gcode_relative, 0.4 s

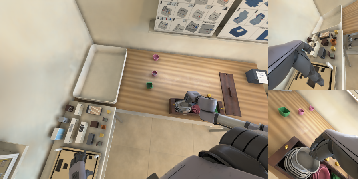R 211 -495 924, -9 7 -99, 86 -51 -11, 0, tips 15 40 123, 21 53 125, 5 51 125, -12 42 56, -28 39 51. L 223 270 1000, 12 0 -99, -99 0 -12, 96, tips 15 12 123, 26 -105 124, 5 -106 125, -16 -106 122, -40 -102 103. Base. Head -31 68. Camera 209 -30 1731, 33 -20 -92, -52 -85 0

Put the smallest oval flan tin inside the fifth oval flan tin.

T1 G91 G1 X-2.4 Y-2.5 Z-6.1 A0.1 B0.0 C-0.6 S0.2
